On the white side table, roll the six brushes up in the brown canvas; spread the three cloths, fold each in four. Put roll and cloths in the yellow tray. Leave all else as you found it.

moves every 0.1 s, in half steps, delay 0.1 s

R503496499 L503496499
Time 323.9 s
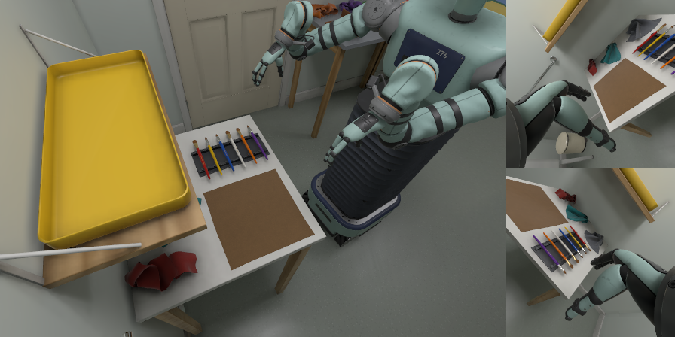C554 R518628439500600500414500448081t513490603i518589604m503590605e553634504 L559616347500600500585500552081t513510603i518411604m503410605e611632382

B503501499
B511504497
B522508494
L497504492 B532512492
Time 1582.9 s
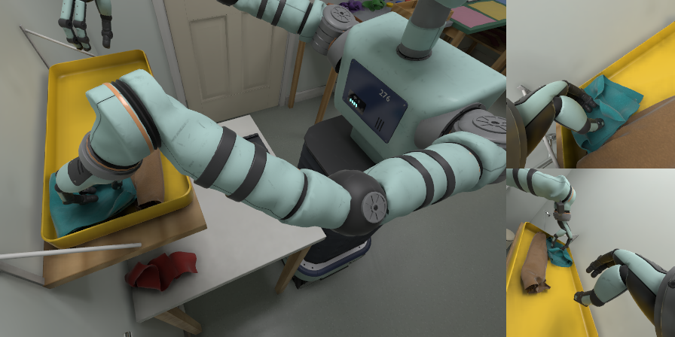C554 R432559360490591461478459411040t513513604i517565606m503566605e487561443 L444586301489596525591499541022t513478604i517443605m504443606e538576292

L496498518
L496498518
L498496517
L498498517
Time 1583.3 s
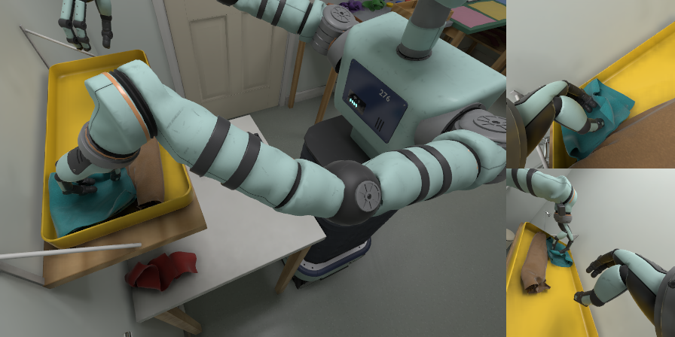C554 R432559360490591461478459411040t513513604i517565606m503566605e487561443 L443586305489596525591500541022t513478604i517443605m504443606e536574295

L497498519
L496496516
L496496516
L498498517
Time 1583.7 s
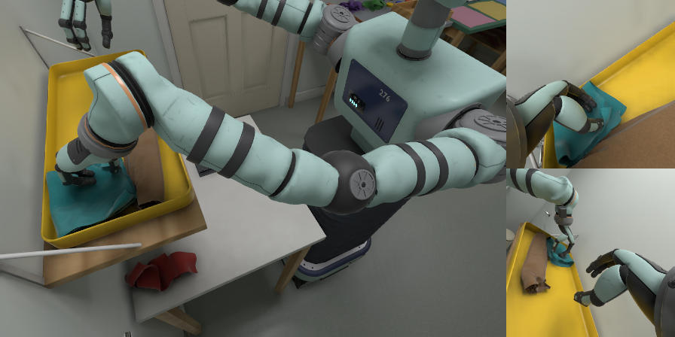C554 R432559360490591461478459411040t513513604i517565606m503566605e487561443 L441586309489596525591500541022t513478604i517443605m504443606e535573298

L498498517
L498498517
L498498517
L499500515
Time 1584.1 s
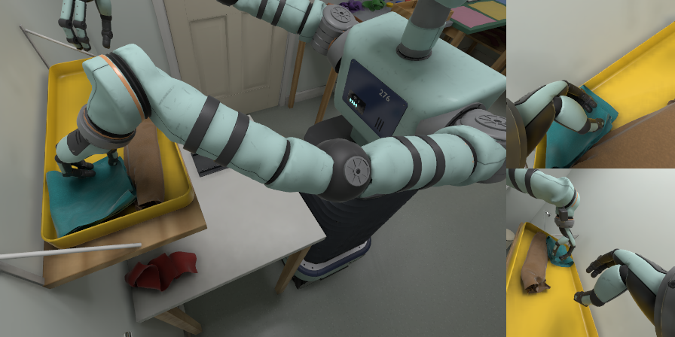C554 R432559360490591461478459411040t513513604i517565606m503566605e487561443 L439586313489596525591500541022t513478604i517443605m504443606e534572302

L499498515
L500498513
L502498510
L503494508
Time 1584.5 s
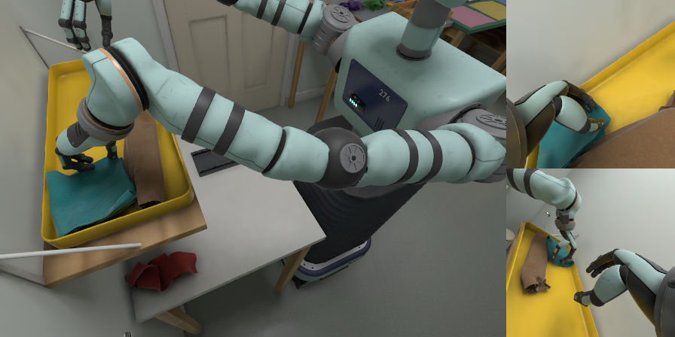C554 R432559360490591461478459411040t513513604i517565606m503566605e487561443 L437586316489596525591500541022t513478604i517443605m504443606e533570306

L504488506
L506480505
L507476504
L507472504
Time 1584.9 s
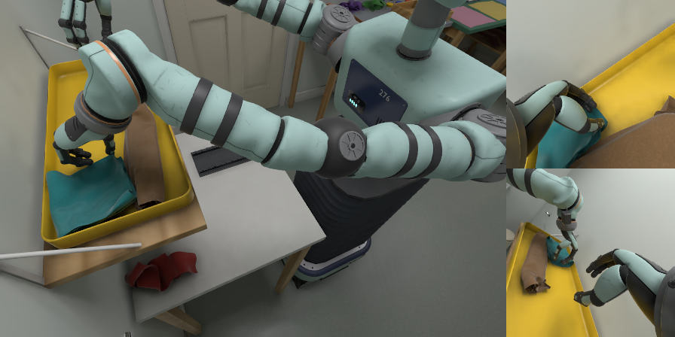C554 R432559360490591461478459411040t513513604i517565606m503566605e487561443 L437584318489596525591500541022t513478604i517443605m504443606e533567309

L510470503t500501500i500499500m500499500
L515466492496500503500
L521464481491498504500
L528460467485498504500
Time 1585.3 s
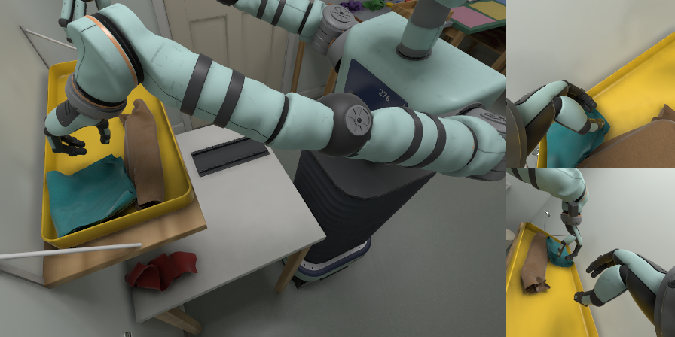C554 R432559360490591461478459411040t513513604i517565606m503566605e487561443 L437578318489596524591501541023t513479604i517443605m504443606e534562313

L532458458480498504500
L536456455479498507500
L536458455479500507500
L530466462482500504500
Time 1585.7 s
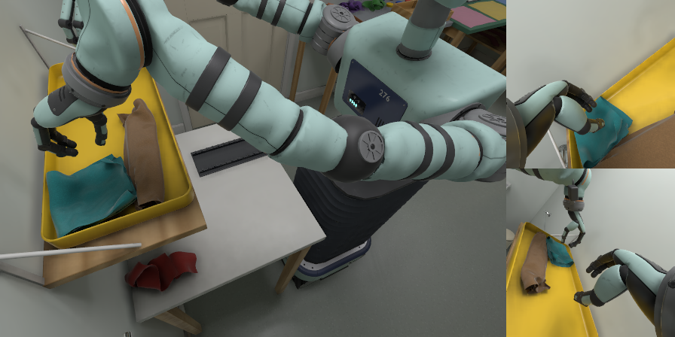C554 R432559360490591461478459411040t513513604i517565606m503566605e487561443 L442569309484598510590510542024t513479604i517442605m504443606e536563303

L522476469486498502500
L513486484
L507492495497500501500
hold
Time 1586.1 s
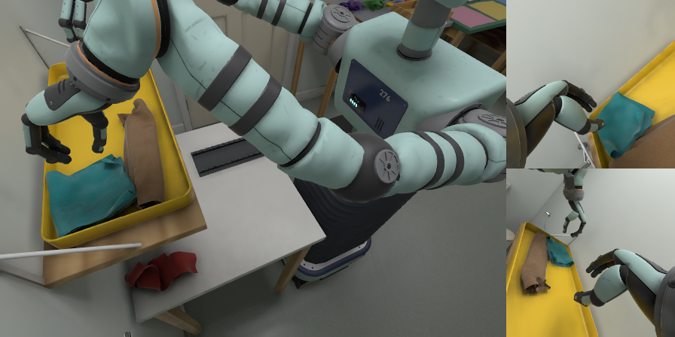C554 R432559360490591461478459411040t513513604i517565606m503566605e487561443 L446564302482598500590517541024t513479604i517442605m504443606e537563297

hold
L499508502504502502500t500497500i500502500m500503500
L491518504508502502500t500495500i500505500m500506500
L486524506510502503500
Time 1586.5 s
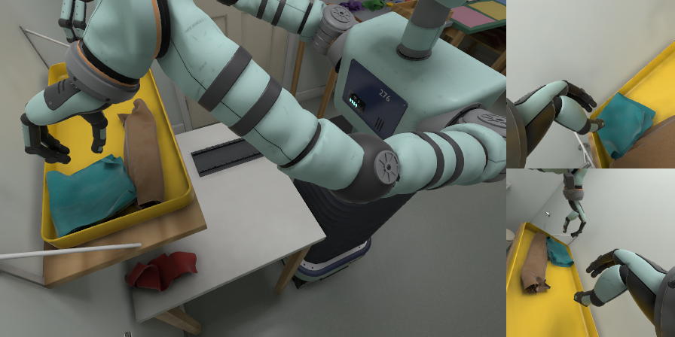C554 R432559360490591461478459411040t513513604i517565606m503566605e487561443 L446564302481598500590517540023t513479604i517443605m504443606e537564297

L483530507510502503500t500496500i500505500m500506500
L480534508512502504500t500496500i500505500m500506500
L482536509512502504500t500496500i500505500m500506500
L484536510512502504500t500496500i500505500m500506499
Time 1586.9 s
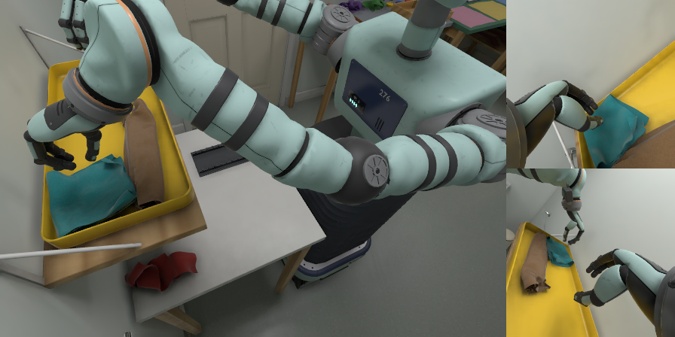C554 R432559360490591461478459411040t513513604i517565606m503566605e487561443 L441571304480598508590515540011t513473604i517449605m504450606e536567298

L485536508510500503500t500496500i500505500m500506499
L489530508508500502500t500496500i500505500
L494528508t500495500i500506500
L499524506t500495500
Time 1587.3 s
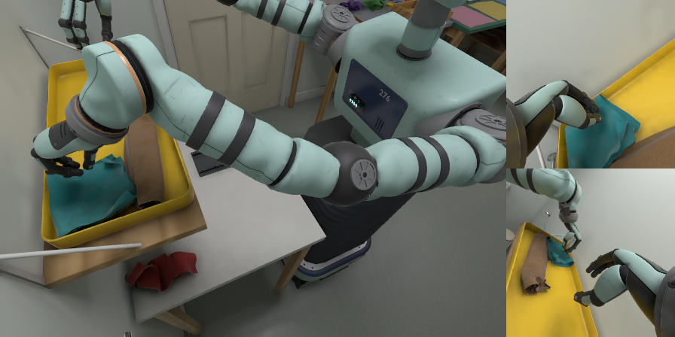C554 R432559360490591461478459411040t513513604i517565606m503566605e487561443 L436580307478596516590514541000t513469605i517454606m504457605e535571300

L506520505502500501500t500498499i500502499
L509514504t500494498i500505498m500502499
L509510504e504506493
L512506508t500496499i500504499m500501500
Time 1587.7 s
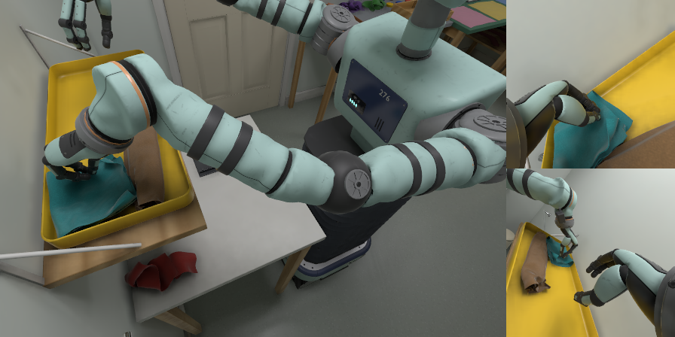C554 R432559360490591461478459411040t513513604i517565606m503566605e487561443 L436585308478596517590514541000t513466604i518457605m504458605e535575299

L514502512m500501500
L516502517
L519500521
L521498521t501494498i499505498m500502499
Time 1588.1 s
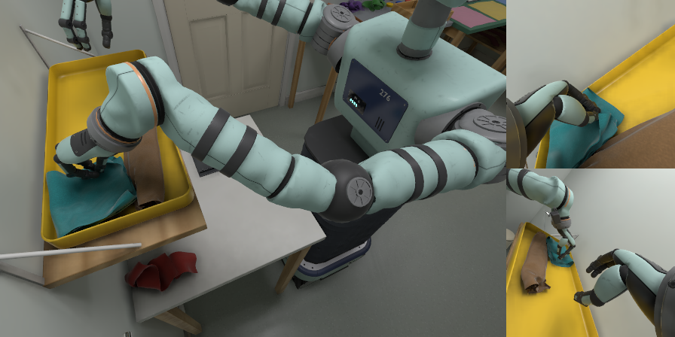C554 R432559360490591461478459411040t513513604i517565606m503566605e487561443 L438586311478596517590514541000t512466604i518458605m504459605e536577296

L521498520t502488495i499508496m500504498
L521498520t502484493i498511495m500505497
L520498519
L517498515
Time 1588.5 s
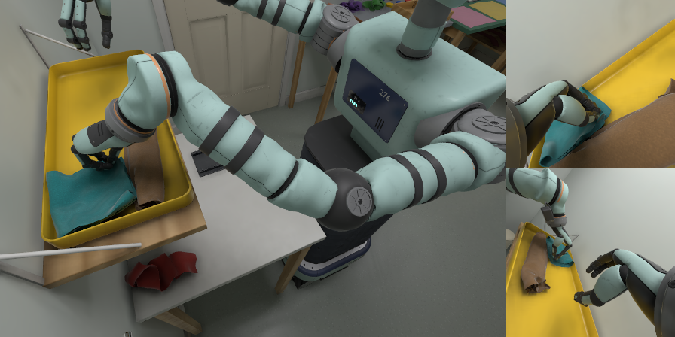C554 R432559360490591461478459411040t513513604i517565606m503566605e487561443 L442587316478596517590514541000t512464604i518459605m504460604e536580294

L513498511
L510492507
L509486504
L507476504
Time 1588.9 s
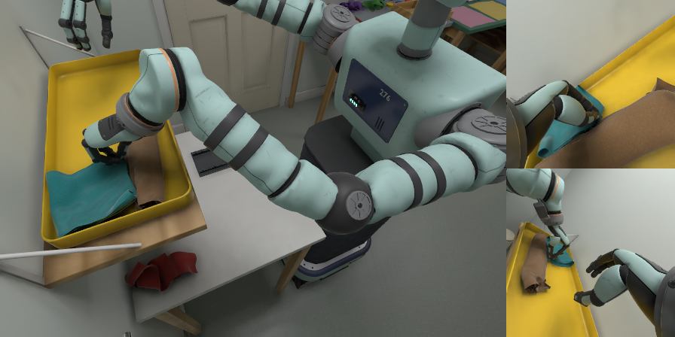C554 R432559360490591461478459411040t513513604i517565606m503566605e487561443 L444586318478596517590514541000t511464604i514458605m503460604e536581294

L505470503
L506468501
L505466498m501504498
L509464491497500501500t503494497i503505498m500497500
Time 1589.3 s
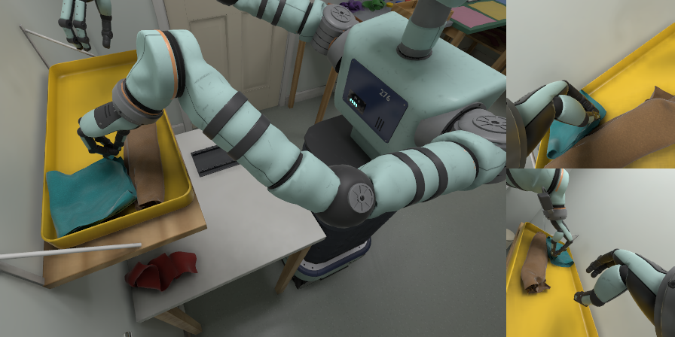C554 R432559360490591461478459411040t513513604i517565606m503566605e487561443 L444581319478596517590513541000t511464604i514458605m503460604e536577295

L513460484493500501500t502509501i503492501m500487502
L517458470489498499500t501519501i502481501m500478502
L521456462487498500500t501520501i501480500m500483501
L524458456484498501500m500487499
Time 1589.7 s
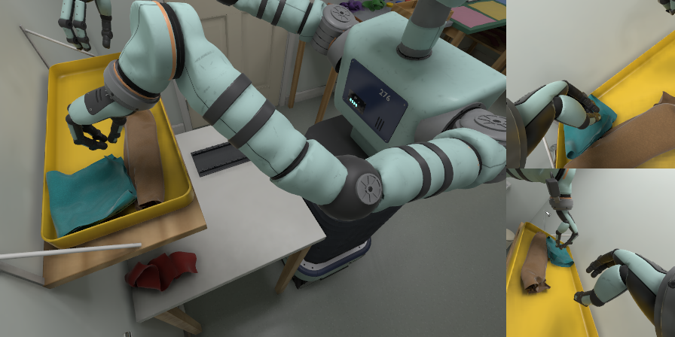C554 R432559360490591461478459411040t513513604i517565606m503566605e487561443 L446573315478597512590515540008t513471604i517451606m503449606e537572295

L524460456485496499500m500494499
L521466463487496500500i500497500
L518476473489498499500
L513486484494500499500
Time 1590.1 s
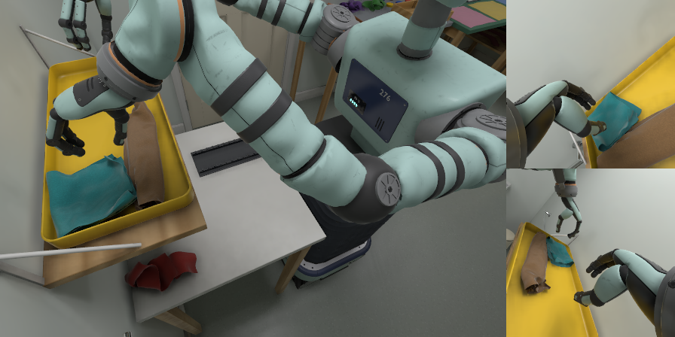C554 R432559360490591461478459411040t513513604i517565606m503566605e487561443 L450565306478598501589520540035t513484604i518437605m504437605e539568292

hold
hold
hold
R520496505500502500500t500501500i500499500m500499500 L522498504499500502500t500501500i500499500m500499500
R538498512501504498500 L544498511498502504500
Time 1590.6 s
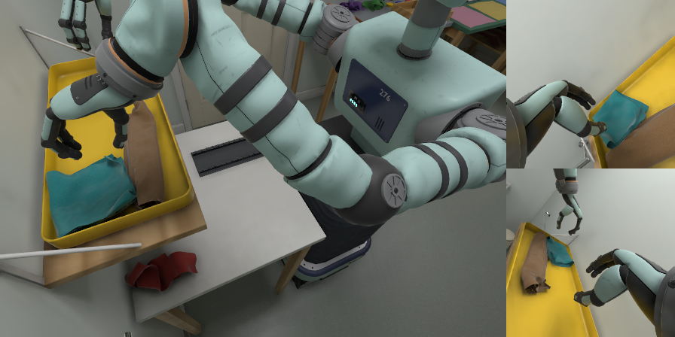C554 R432559360490591461478459411040t513513604i517565606m503566605e487561443 L451564304478598498589521540036t513485604i518436606m504436605e539567291

R553498520501504498500 L562500515498504504500
R560500523501506498500 L574502517498504504500
R566502524502508496500 L581504520500506504500e529518452
R569502523502508496500 L581504520500506504500
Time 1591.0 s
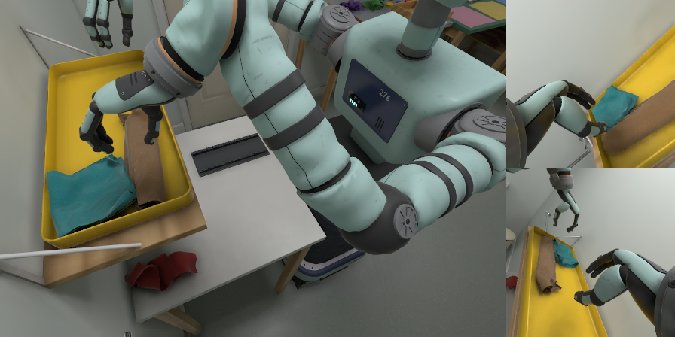C554 R442560364489592462474460412039t513514604i517565606m503565605e491560454 L463564307475597497589525537038t513486604i518436606m504435605e543572282

R567502522502506496500 L579506517499506502500
R563506522503506495500 L573510514500504500500
R557516520503508495500 L569516514501504498500
R556526517503508495500 L566526515
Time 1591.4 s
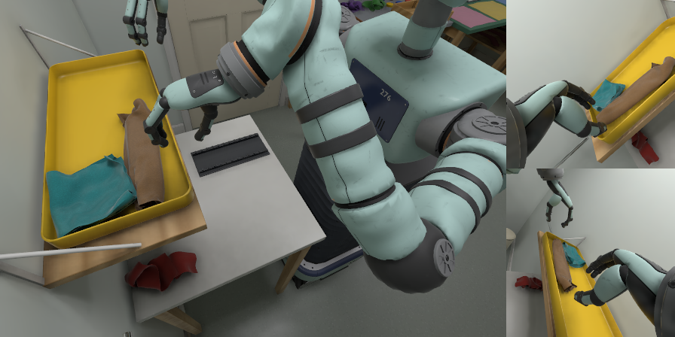C554 R456561369489592463468462413038t513514604i517565606m503565605e497559466 L479566311471596497590529533038t513486604i518435606m504435605e550574273

R555540516501508494500 L564540514501504498500
R551552514501508494500 L559552512e524530474
R543558508501508494500e521502526 L547562508502502496500
R532562503502508492500 L535566502500502496500
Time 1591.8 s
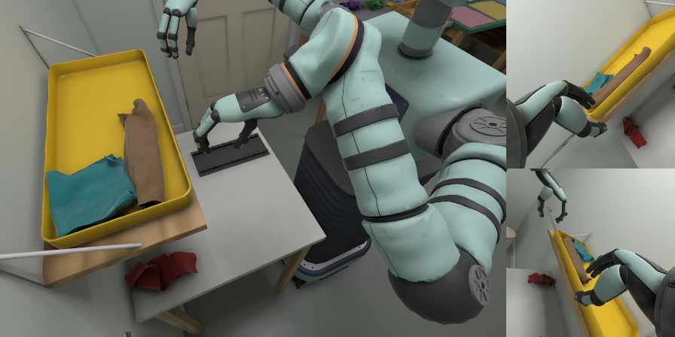C554 R467570373490593465460464416038t513514604i517565606m503565605e503559475 L493575315470595498591529531038t513486604i518435606m504435605e557577266

R523564498502506492500 L520570496500504496500
R516570495502504492500 L510576494502504496500
R513576491502504492500 L506584492502504496500e519580494
R512580490504504493500 L504590491500504496500e521586497
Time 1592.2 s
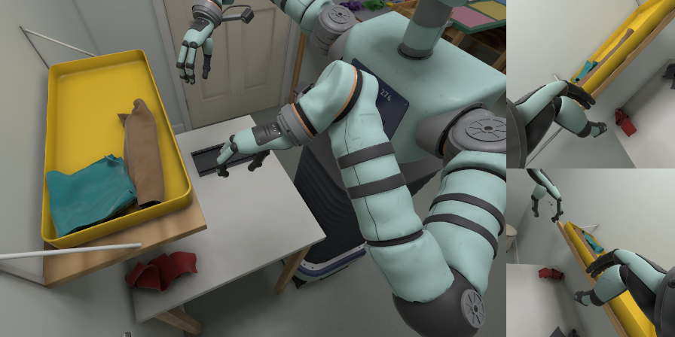C554 R473586373493594466454467418038t513514604i517565606m503565605e505561478 L497591314472596499592527529038t513486604i518435606m504435605e562588262

R512584490504504493500 L504596493501504494500e527584500
R513586488502504492500 L505598494504504493500e532580503
R513584488500504491500 L505596494504504493500e536574504
R513582488502502492500 L505592494501504494500
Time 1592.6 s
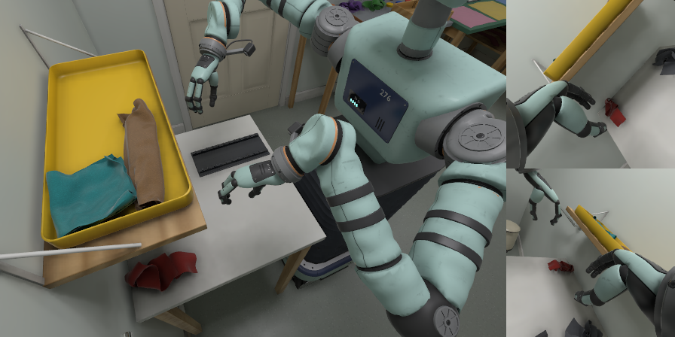C554 R475605371498595468449471419038t513514604i517565606m503565605e502567477 L498613313477597501594522526038t513486604i518435606m504435605e568606262

R511574487502502492500 L504584496501504494500
R507568486502502492500 L502576496
R504562482502502492500 L495568493502502496500
R503556477501502494500 L484562487502502496500
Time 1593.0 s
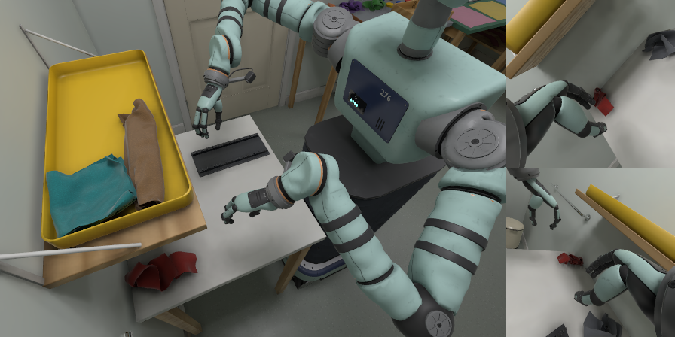C554 R477623368504595469446476419038t513514604i517565606m503565605e497575473 L498632312481598502595518524038t513486604i518435606m504435605e575619263

R496554471501502494500 L469560482500502496500
R490556466499500493500 L456558476500502496500
R487554464499500493500 L447554471502502496500
R485548463499502493500 L443550471502502496500
